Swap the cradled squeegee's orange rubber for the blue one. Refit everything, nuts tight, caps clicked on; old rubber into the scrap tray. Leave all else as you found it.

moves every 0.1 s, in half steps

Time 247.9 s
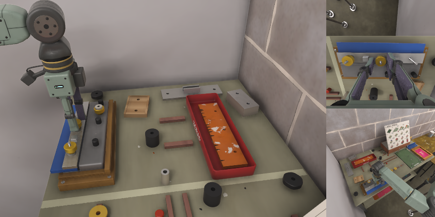C536 R443600380500600500487500599032e360538344

hold
hold
R500500500500548500486
R500500500500594500500
R500502500500610500500e494536513
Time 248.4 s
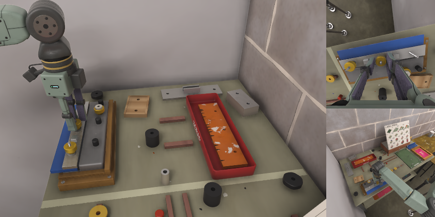C536 R443599380500600500508500600030e360541345

R500502500500612500500
R500502500500614500500
R500502500500612500500
R500502500500610500500
R500502500500614500500
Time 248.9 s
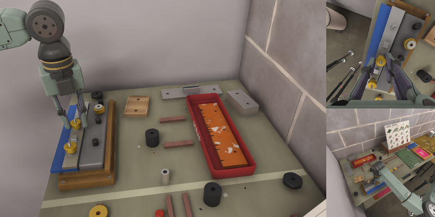C536 R443600380500600500590500543026e359549348

R501502502500614500500
R501502502500612500500
R501502502500612500500
R501502502500612500500e503528508
R501502502500614500500e501506502
